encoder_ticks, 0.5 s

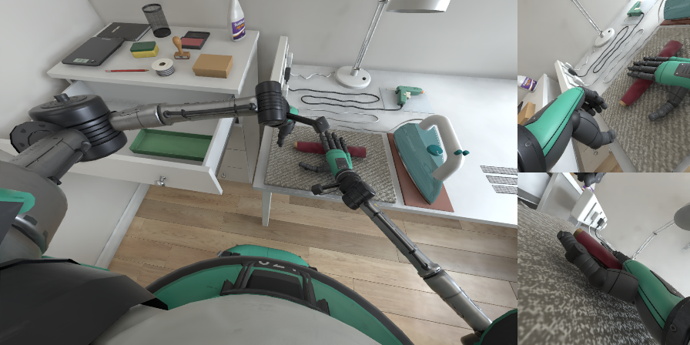R joints 6 36 -33 103 -22 -26 57, 515 -157 -25, 47 10 -88, 86 18 48, 94, tips 118 39 41, 26 144 97, 4 153 102, -18 145 97, -40 124 84. L joints 73 33 -82 111 35 -75 64, 490 3 120, 1 2 -100, -96 27 -1, 45, tips 15 -17 124, 21 -77 125, 4 -77 125, -13 -77 121, -27 -79 109. Torso joints 239. Base. Camera 126 13 533, 48 10 -87, 17 -99 -2
2112,2457,1677,3222,1795,1747,2701,94,118,39,41,26,144,97,4,153,102,-18,145,97,-40,124,84,2881,2422,1114,3311,2449,1196,2777,45,15,-17,124,21,-77,125,4,-77,125,-13,-77,121,-27,-79,109,239,0,0,2048

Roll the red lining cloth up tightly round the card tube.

2117,2474,1670,3238,1809,1734,2708,94,118,39,41,27,143,97,4,153,102,-18,145,97,-40,123,85,2880,2420,1113,3309,2449,1195,2778,45,15,-17,124,21,-77,125,4,-77,125,-13,-77,121,-27,-79,109,240,0,0,2048
